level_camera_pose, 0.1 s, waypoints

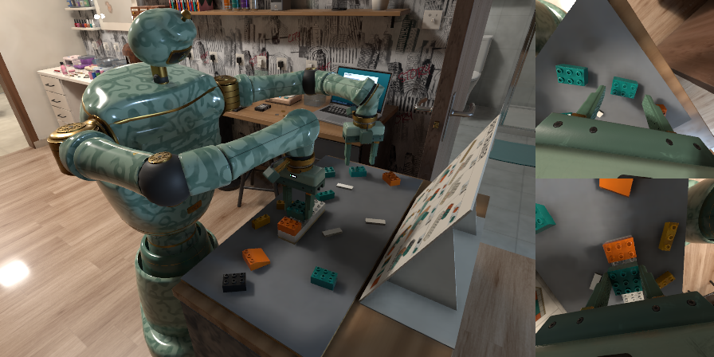R 53 472 639, -1 100 0, -81 -1 58, 47. L 265 483 897, -1 100 1, 100 1 1, 66. Base. Camera 544, -2 51 86, 100 5 0
R513618410499600500419499558047 L566621474499600501600501501066 B500500500

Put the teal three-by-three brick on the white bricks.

R513620410499600500418499558037 L566621474499600500600501500065
